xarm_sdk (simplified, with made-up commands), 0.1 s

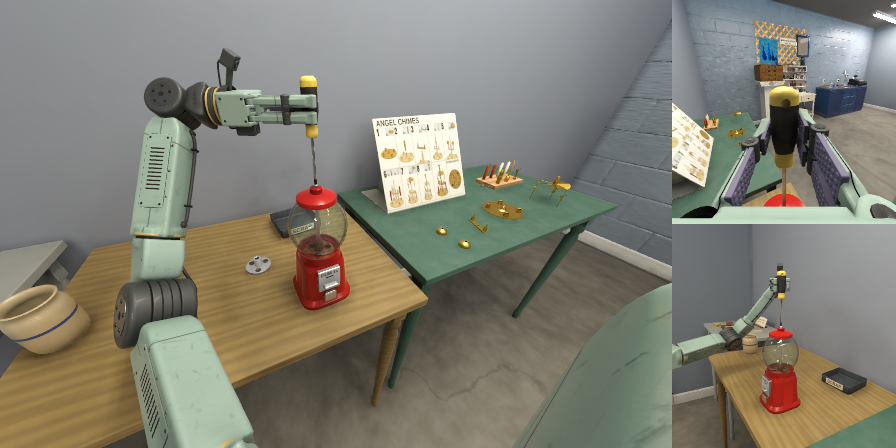R 640 -258 473, -58 -81 -1, -81 58 -1, 30. Base. Camera 230 -49 521, 70 -46 -55, -55 -83 0
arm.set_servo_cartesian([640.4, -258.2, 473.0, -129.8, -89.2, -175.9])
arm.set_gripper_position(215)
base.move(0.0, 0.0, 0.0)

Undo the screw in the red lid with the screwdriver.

arm.set_servo_cartesian([639.5, -257.8, 471.0, -161.4, -88.6, -134.1])
arm.set_gripper_position(131)
